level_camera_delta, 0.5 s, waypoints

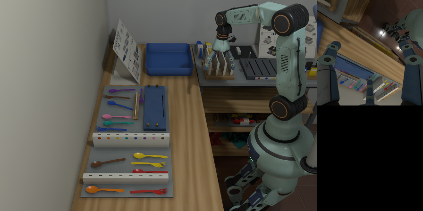R 330 830 1328, 0 100 0, 7 0 -100, 142, tips 0 -82 147, 71 41 147, -71 41 147. Base. Camera 1973, 1 65 76, 100 -2 0

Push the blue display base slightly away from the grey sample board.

R500500500 B534560465
